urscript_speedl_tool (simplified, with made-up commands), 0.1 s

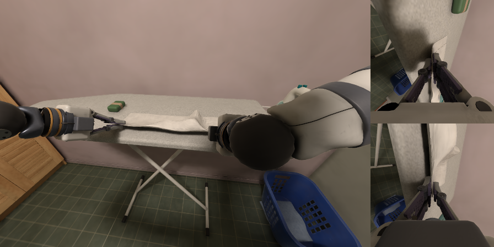R 106 243 301, 6 58 81, 7 -81 58, 4. L -231 243 340, 39 56 73, 7 -81 58, 3. Camera 1151, 0 58 82, 100 0 0

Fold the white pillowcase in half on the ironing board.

right: speedl(in_tool([0.000, 0.000, 0.000, 0.00, 0.00, 0.00]), a=5)
right: rq_move(242)
left: speedl(in_tool([-0.018, -0.029, -0.036, 0.00, 0.00, 0.00]), a=5)
left: rq_move(255)
